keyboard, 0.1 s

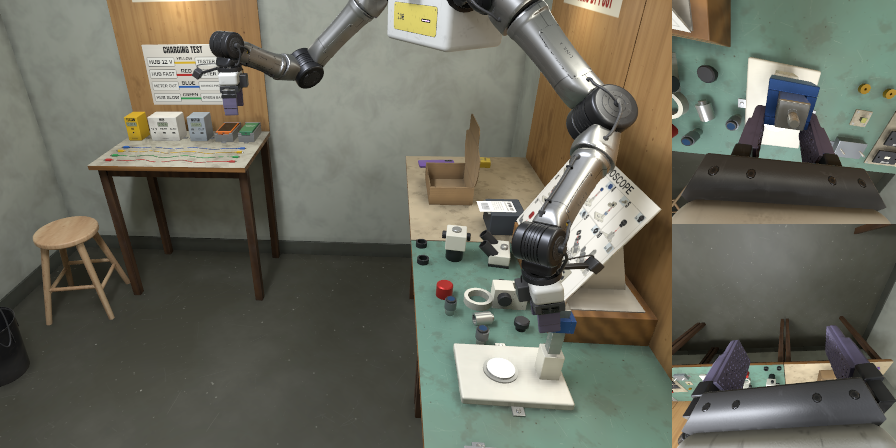R -314 384 1422, -1 100 -1, -3 1 100, 94. L 396 635 741, 23 97 -2, -10 0 -100, 43. Base. Camera 1587, -1 49 87, 100 3 0

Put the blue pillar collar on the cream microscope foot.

L> f15 x10
